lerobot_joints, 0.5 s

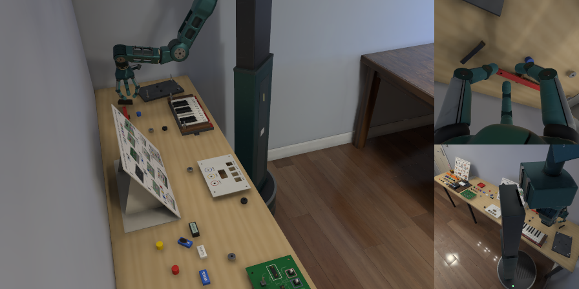R joints -43 27 76 -35 -100 -99, 437 271 87, -8 5 -100, -70 71 10, 36, tips 0 -27 152, 23 13 152, -23 13 153. Torso joints 756. Base. Camera -739 1554 954, 39 -72 -58, -89 -45 -3
{"j1.pos": -43.3, "j2.pos": 26.8, "j3.pos": 75.6, "j4.pos": -35.1, "j5.pos": -100.3, "j6.pos": -99.1, "grip.pos": 25, "thumb_x.pos": 0.0, "thumb_y.pos": -26.6, "thumb_z.pos": 152.4, "index_x.pos": 22.8, "index_y.pos": 13.1, "index_z.pos": 152.3, "middle_x.pos": -23.0, "middle_y.pos": 13.3, "middle_z.pos": 152.8, "t1.pos": 756.0, "forward.pos": 0.0, "left.pos": 0.0, "turn_left.pos": 0.0}

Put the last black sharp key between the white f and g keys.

{"j1.pos": -34.6, "j2.pos": 37.1, "j3.pos": 52.2, "j4.pos": -33.5, "j5.pos": -95.9, "j6.pos": -79.5, "grip.pos": 25, "thumb_x.pos": 0.0, "thumb_y.pos": -26.5, "thumb_z.pos": 152.4, "index_x.pos": 22.5, "index_y.pos": 12.8, "index_z.pos": 152.4, "middle_x.pos": -23.1, "middle_y.pos": 13.5, "middle_z.pos": 152.9, "t1.pos": 756.0, "forward.pos": -0.2, "left.pos": 0.0, "turn_left.pos": 0.0}
